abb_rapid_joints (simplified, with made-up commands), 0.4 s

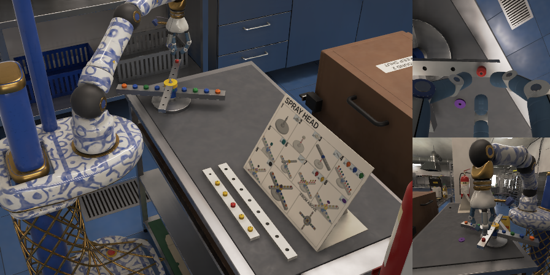R joints -47 57 -19 45 17 84 5, 523 392 163, -6 -3 -100, 88 47 -7, 27, tips 0 -22 146, 18 11 146, -18 10 146. Torso joints 578. Base. Camera -191 -1420 1206, 34 72 -61, 91 -43 0
MoveAbsJ [-47.1,56.8,-19.2,44.8,16.8,84.3,5.3], v10, fine, tool0;
g_MoveTo 26.5;
Set_thumb [0.0,-21.7,146.2];
Set_index [18.3,10.5,146.4];
Set_middle [-18.2,10.4,146.3];
Set_torso [577.5];
Set_base [0.0,0.0,0.0];

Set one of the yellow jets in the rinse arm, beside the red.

MoveAbsJ [-47.1,48.2,-19.8,59.8,15.5,78.3,1.2], v150, fine, tool0;
g_MoveTo 26.2;
Set_thumb [0.0,-21.8,146.1];
Set_index [18.4,10.4,146.4];
Set_middle [-18.3,10.5,146.3];
